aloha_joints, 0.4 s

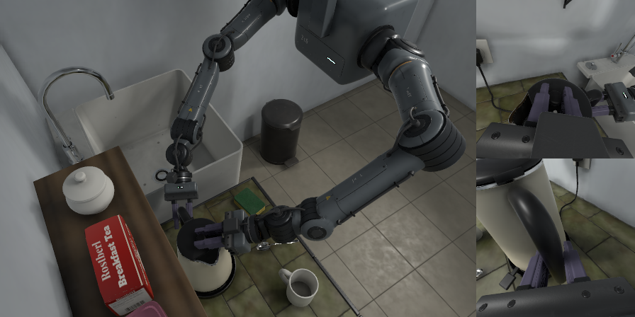R joints 73 -7 -106 35 -7 18 -99, 700 193 119, 39 79 -47, 90 -43 2, 27. L joints -66 129 23 90 27 -1 108, 692 315 240, 81 -48 -34, -50 -86 2, 23. Torso joints 422. Base. Camera 798 689 1051, -31 -53 -79, -86 52 -1
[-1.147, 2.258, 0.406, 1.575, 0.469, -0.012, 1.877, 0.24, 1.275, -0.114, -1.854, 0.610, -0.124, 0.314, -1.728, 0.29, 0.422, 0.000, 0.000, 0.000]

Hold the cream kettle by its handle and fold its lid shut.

[-1.110, 2.265, 0.391, 1.589, 0.412, -0.017, 1.873, 0.45, 1.274, -0.115, -1.847, 0.602, -0.126, 0.329, -1.719, 0.51, 0.422, 0.000, 0.000, 0.000]
